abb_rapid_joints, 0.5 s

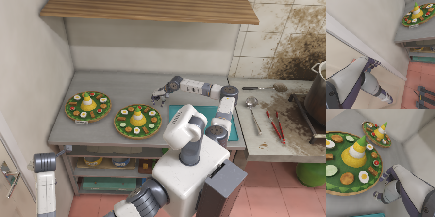R joints 82 69 -90 88 91 -46 -6, 606 -401 77, 0 -1 -100, 92 39 0, 22, tips 15 21 125, 15 72 126, 7 44 74, -10 40 66, -21 39 59. L joints 42 68 -10 117 68 -96 29, 492 386 246, 0 0 -100, -100 0 0, 96, tips 15 12 123, 21 -106 124, 4 -106 125, -13 -107 122, -28 -104 102. Torso joints 631. Base. Camera -299 550 1268, 49 -54 -68, -72 -70 4
T_ROB_R: MoveAbsJ [82.3,69.2,-89.7,87.6,90.7,-46.1,-5.9], vmax, fine, tool0;
T_ROB_R: g_MoveTo 22.1;
T_ROB_R: Set_thumb [15.0,20.9,124.6];
T_ROB_R: Set_index [15.4,72.4,125.9];
T_ROB_R: Set_middle [6.5,43.6,73.8];
T_ROB_R: Set_ring [-9.6,40.3,65.5];
T_ROB_R: Set_little [-21.3,39.2,59.3];
T_ROB_L: MoveAbsJ [41.9,68.0,-10.1,117.1,68.4,-95.8,29.0], vmax, fine, tool0;
T_ROB_L: g_MoveTo 96.0;
T_ROB_L: Set_thumb [15.0,12.0,123.1];
T_ROB_L: Set_index [21.1,-105.7,124.2];
T_ROB_L: Set_middle [4.0,-106.2,125.3];
T_ROB_L: Set_ring [-12.6,-106.9,121.5];
T_ROB_L: Set_little [-28.2,-104.4,102.2];
Set_torso [630.6];
Set_base [0.0,0.0,0.0];

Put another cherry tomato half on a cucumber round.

T_ROB_R: MoveAbsJ [77.4,88.6,-87.6,97.9,97.2,-43.9,-15.0], vmax, fine, tool0;
T_ROB_R: g_MoveTo 22.4;
T_ROB_R: Set_thumb [15.1,21.0,124.6];
T_ROB_R: Set_index [15.4,72.1,125.9];
T_ROB_R: Set_middle [6.5,43.9,73.3];
T_ROB_R: Set_ring [-10.5,40.9,65.1];
T_ROB_R: Set_little [-21.1,39.2,59.3];
T_ROB_L: MoveAbsJ [41.6,68.1,-10.1,117.1,68.3,-95.5,29.0], vmax, fine, tool0;
Set_torso [631.4];
Set_base [-0.1,0.1,0.0];
